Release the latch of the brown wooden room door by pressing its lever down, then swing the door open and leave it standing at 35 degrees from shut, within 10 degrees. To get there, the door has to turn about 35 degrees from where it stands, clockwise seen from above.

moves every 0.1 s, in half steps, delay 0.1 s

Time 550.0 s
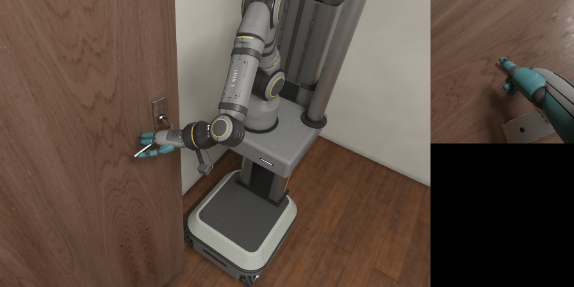C545 R470653392462590522410459513000t554580567i519567588m504571593e530578444

R551482418482502513500
R551488421489502509500
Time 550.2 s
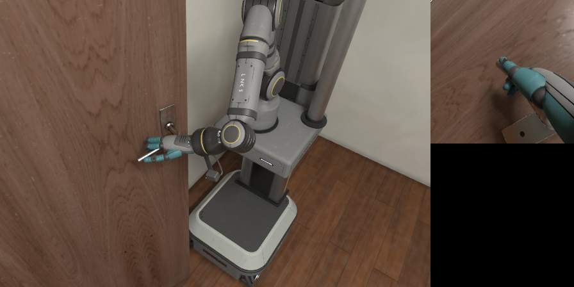C545 R474651384458590515412456517000t554580567i519567588m504571593e530579441

R551492421493502507500
R551494421
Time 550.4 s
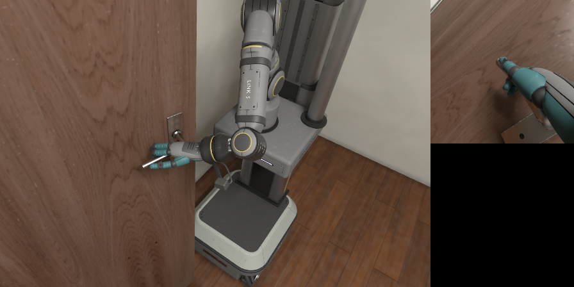C545 R480650376456589513413454519000t554580567i519567588m504571593e529581435

R547496423497500506500i500500501e486534439
R544498426
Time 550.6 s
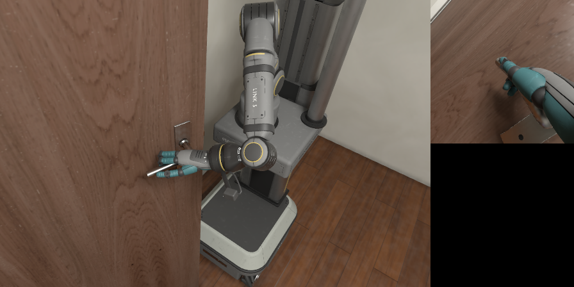C545 R483650371455588512414453520000t554580567i519567588m504571593e528583433

R540498430499500504500
R537498433499500504500
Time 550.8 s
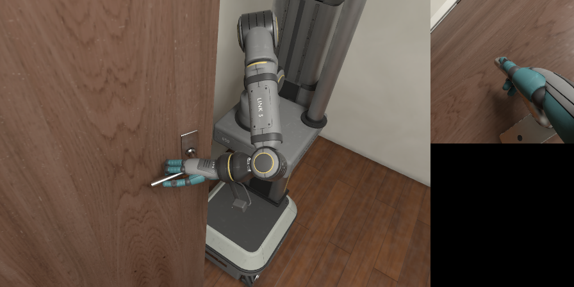C545 R488650363454588512415452520000t554580567i519567589m504571593e527587425

R533498437i500500499
R529500441
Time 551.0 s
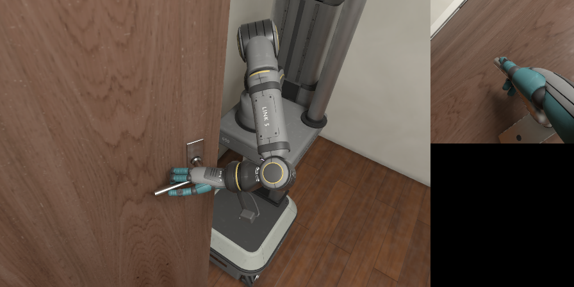C545 R491649357453587512415451520000t554580567i519567589m504571593e527590420

R527500446499498501500
R523500450
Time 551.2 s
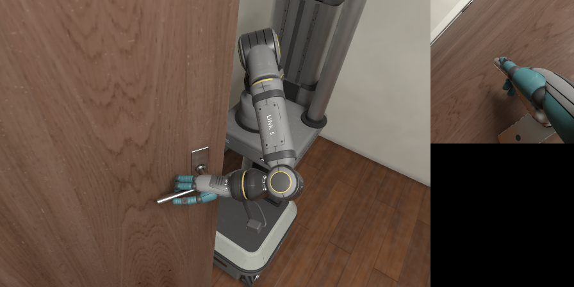C545 R493649353452587512415451520000t554580567i519567588m504571593e528592418

R522498454
R518498459499498501500
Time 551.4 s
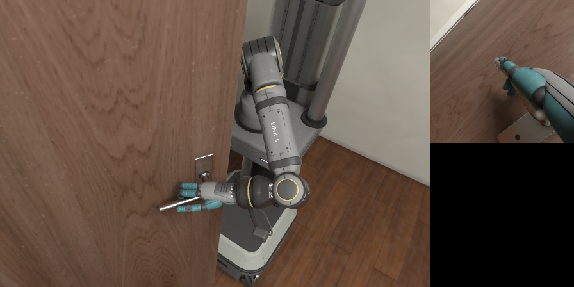C545 R495649349452587512415451520000t554580567i519567588m504571593e529595415

R515498464
R512500467
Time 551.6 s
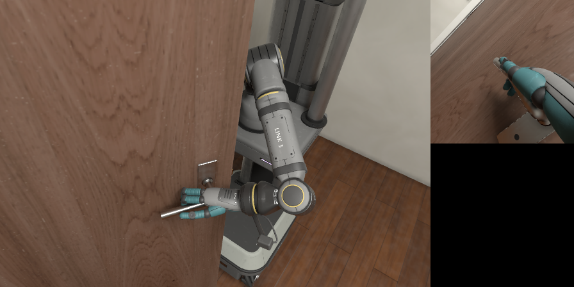C545 R497649345452587511415450520000t554580567i519567588m504571593e530598412

R509500473500498500500
R508500477
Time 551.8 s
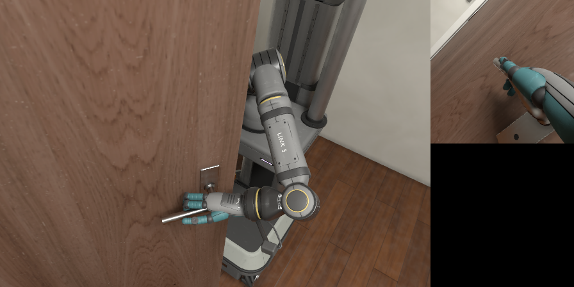C545 R498649342451587511415450519000t554580567i519567588m504571593e531601409

R505498483
R504498487
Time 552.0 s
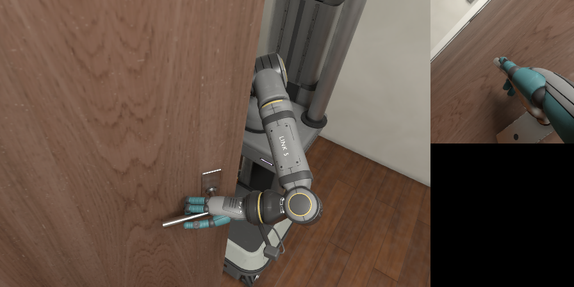C545 R499649340451587511415450519000t554580567i519567588m504571593e532603408

hold
R500500497
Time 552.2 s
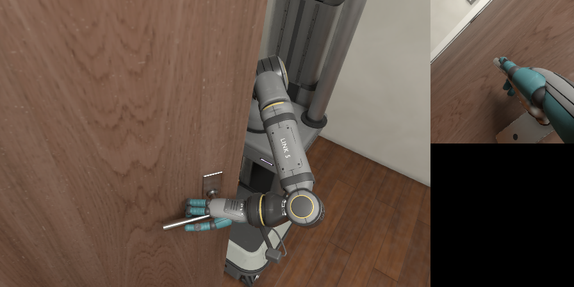C545 R499649339451587511415450519000t554580567i519567588m504571593e533603407

hold
hold
hold
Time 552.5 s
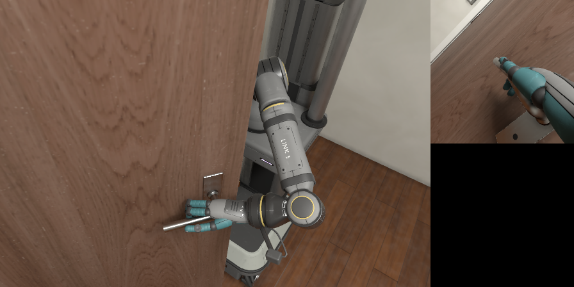C545 R499649339451587511415450519000t554580567i519567588m504571593e533603407

hold
hold
R499498504
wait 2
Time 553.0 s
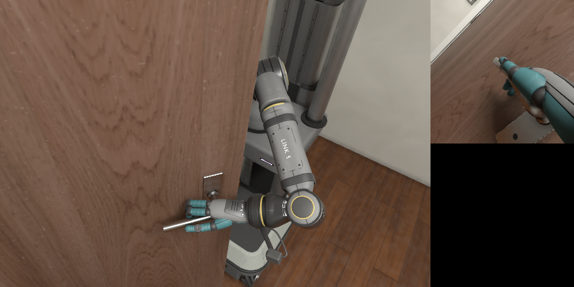C545 R499649340451587511415450519000t554580567i519567588m504571593e533603408

hold
hold
R500482503500500503500
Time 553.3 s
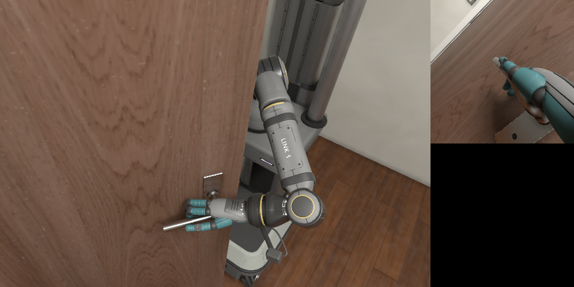C545 R499649340451587511415450519000t554580567i519567588m504571593e533603408

R503464506502498507500
R518442504502492510500
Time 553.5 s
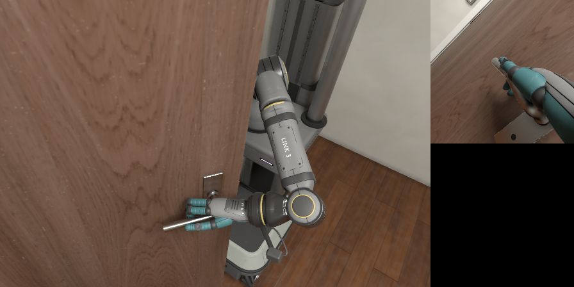C545 R499648340451586511416449519000t554580567i519567588m504571593e533603408

R538434498502486510500
R569440486502480507500
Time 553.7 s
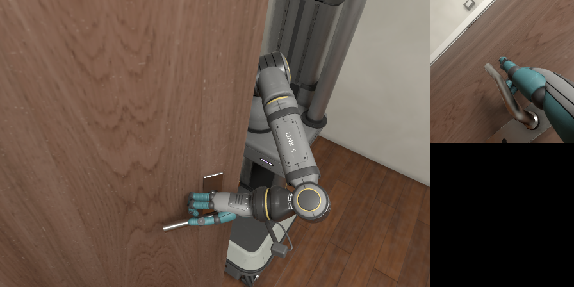C545 R501643340448585510417447516000t554580567i519567588m504571593e534601409

R596454478501476504500
R617470474500476503500
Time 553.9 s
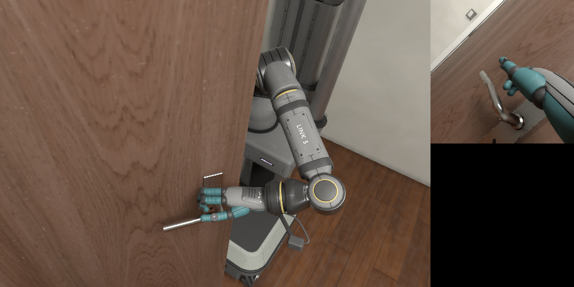C545 R509637338445583506417445509000t554580567i519567588m504571593e538599410

R627482478500478503500e562506496
R628490485500480503500e571508496
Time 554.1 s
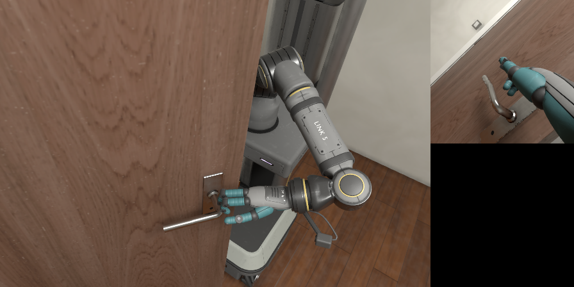C545 R517635336444583503417444505000t554580567i519567588m504571593e540599410

R630494492499480501500e576508501
R629496499499480501500e577506507
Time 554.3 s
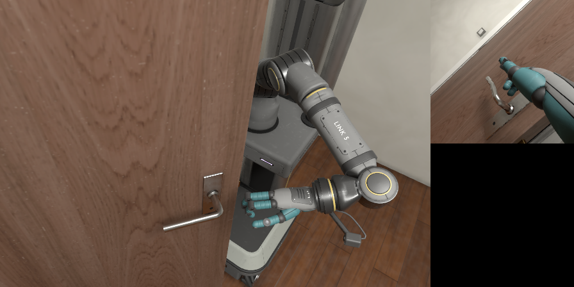C545 R531634334443583499418443499000t554580567i519567588m504571593e549600410

R627496506500482500500e574508510
R615498513501484501500e568506513
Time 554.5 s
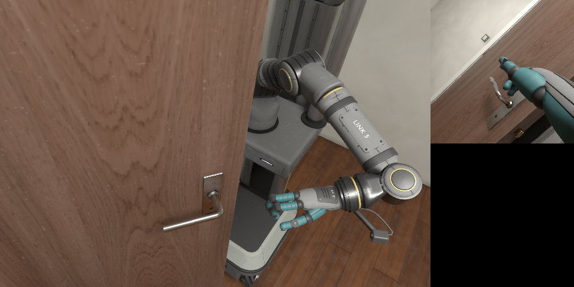C545 R540634334443582496418443495000t554580567i519567588m504571593e553600410

R596498515501486501500e554506513
R562500513
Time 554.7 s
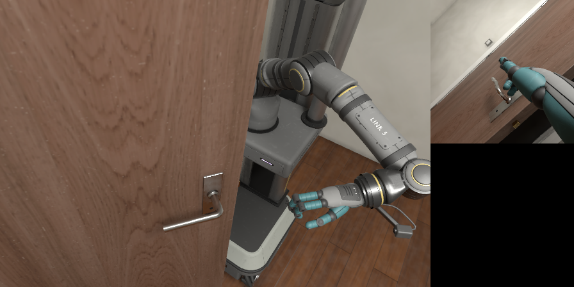C545 R550634335443582494418443491000t554580567i519567588m504571593e559600411

hold
hold
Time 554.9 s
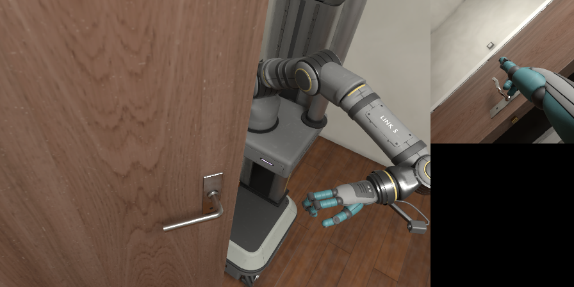C545 R555634336443582493419442489000t554580567i519567588m504571593e562601412

hold
hold
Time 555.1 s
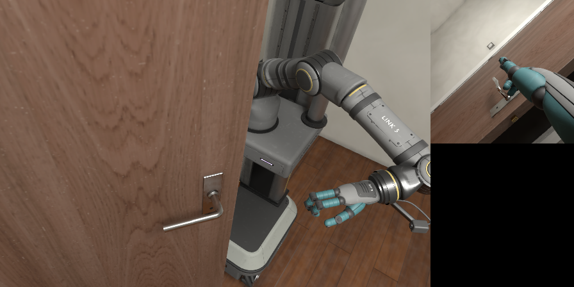C545 R556634336443582493419443489000t554580567i519567588m504571593e563601412

hold
hold
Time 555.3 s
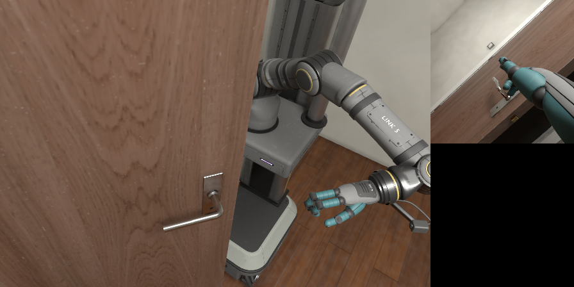C545 R556634336443582493419443489000t554580567i519567588m504571593e563601412

hold
hold
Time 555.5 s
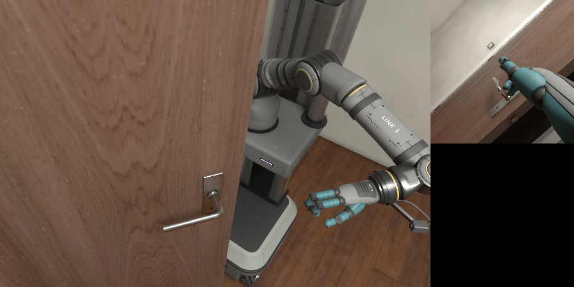C545 R556634336443582493419443489000t554580567i519567588m504571593e563601412

hold
hold
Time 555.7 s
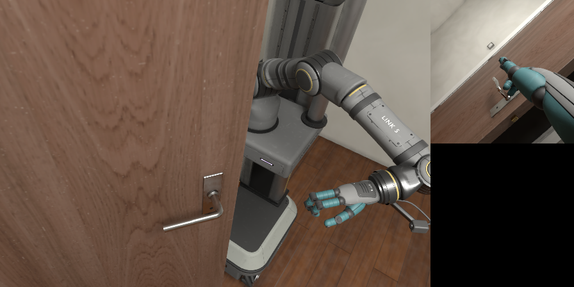C545 R556634336443582493419443489000t554580567i519567588m504571593e563601412

done
